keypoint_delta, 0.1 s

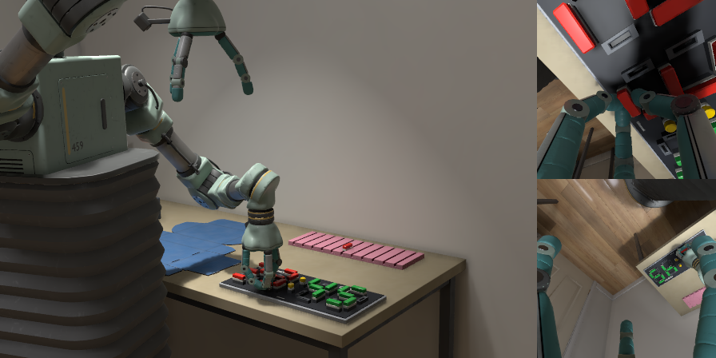R -119 84 1157, 0 100 0, 35 0 94, 142, tips 0 -82 147, 71 41 147, -71 41 147. L -29 558 1472, 1 100 0, 66 0 76, 5, tips 0 13 144, 4 -7 143, -4 -7 142. Base. Camera 590, -1 21 98, 100 3 0

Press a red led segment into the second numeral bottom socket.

R502500501 L501497500522500528472499470t500465474i465525459m533524463 B500500500
